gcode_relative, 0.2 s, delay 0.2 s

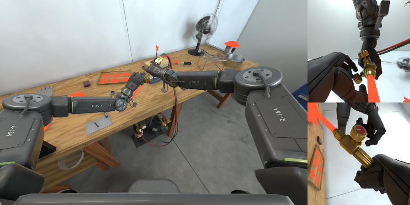R 701 29 1000, 80 32 -52, 5 82 58, 0, tips 19 54 91, 17 37 54, 4 35 54, -8 31 50, -18 29 47. L 638 74 1012, 98 -21 -5, 9 62 -78, 20, tips 13 -17 91, 14 -63 91, 5 -37 61, -8 -35 53, -18 -33 49. Base. Head 0 49. Camera 134 1 1357, 66 0 -75, 0 -100 0

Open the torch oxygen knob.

T2 G91 G1 X-3.7 Y0.3 Z0.0 A0.0 B0.0 C0.0 S20.5
T2 M100 (index) 0.1 1.0 0.0
T2 M100 (ring) 0.0 1.0 0.6
